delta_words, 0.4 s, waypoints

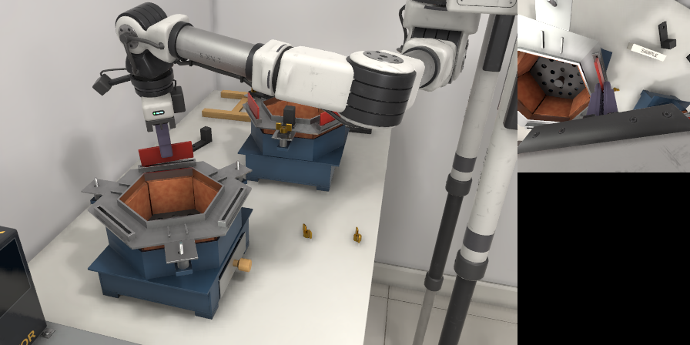R -170 396 778, 3 99 13, -24 -12 96, 3. Base. Camera 1369, 0 50 87, 100 0 0

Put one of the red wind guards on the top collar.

R right 1 down 2 near 3 tipnear 1 close 3 B500500500
